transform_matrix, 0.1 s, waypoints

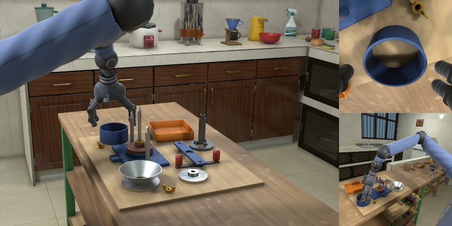R 684 138 91, 17 30 -94, -86 50 1, 120, tips 0 -74 176, 15 68 178, -15 68 177. Base. Camera 206 -1338 616, 41 86 -30, 90 -43 2
matrix: -0.475 -0.863 0.169 0.684 -0.809 0.504 0.302 0.138 -0.346 0.007 -0.938 0.091; gripper: 0.120; thumb: 0.000 -0.074 0.176; index: 0.015 0.068 0.178; middle: -0.015 0.068 0.177
base: 0.000 0.000 0.000

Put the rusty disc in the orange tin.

matrix: -0.475 -0.863 0.170 0.685 -0.810 0.505 0.298 0.126 -0.343 0.004 -0.939 0.130; gripper: 0.125; thumb: 0.000 -0.074 0.177; index: 0.015 0.072 0.178; middle: -0.015 0.074 0.178
base: 0.000 0.000 -0.001
